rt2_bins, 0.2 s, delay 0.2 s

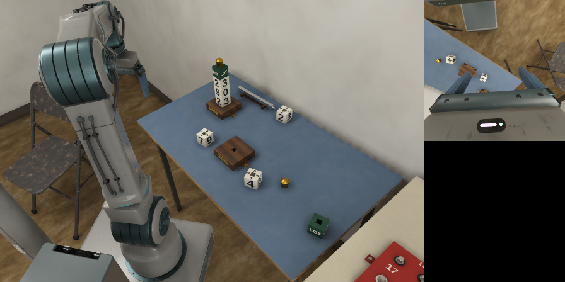R 407 160 447, 0 0 -100, 0 100 0, 110. Base. Camera -292 -326 985, 68 24 -69, 24 -97 -10

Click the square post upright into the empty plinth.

0 129 128 128 128 128 128 0 160 128 128
